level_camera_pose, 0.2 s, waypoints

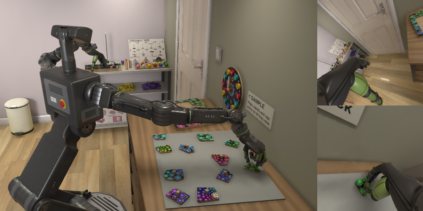R 409 704 1008, 0 100 0, 87 0 -50, 25, tips 15 27 124, 24 67 125, 6 67 125, -10 40 66, -21 39 60. L -393 513 1799, 0 100 0, -64 0 -77, 96, tips 15 12 123, 21 -106 124, 4 -106 125, -13 -107 122, -28 -104 102. Base. Camera 748, 0 40 92, 100 0 0
R602676502500600500587500450025t500500500i500500500m500500500r500500500l500500500 L402628700500600500436500423096t500500500i500500500m500500500r500500500l500500500 B500500500

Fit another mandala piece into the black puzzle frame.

R602679502500600500587500450026m500501500
